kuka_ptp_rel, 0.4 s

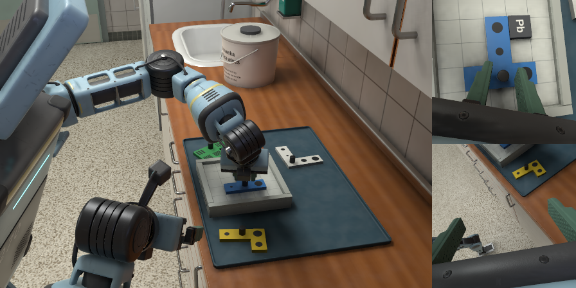R joints 83 36 -25 124 -83 89 -1, 416 -100 256, 13 77 -63, 98 -20 -4, 110. L joints 122 36 -105 91 -104 105 141, 548 310 70, 2 54 -84, 100 -3 0, 31. Torso joints 435. Base. Camera 548 -697 785, -6 85 -52, 100 7 -1

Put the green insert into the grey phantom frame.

R: PTP_REL {A1 -0.01, A2 -0.04, A3 -0.04, A4 -0.11, A5 -0.04, A6 0.01, A7 -0.08}
L: PTP_REL {A1 7.49, A2 11.88, A3 -3.96, A4 10.21, A5 0.45, A6 -2.37, A7 -6.43}
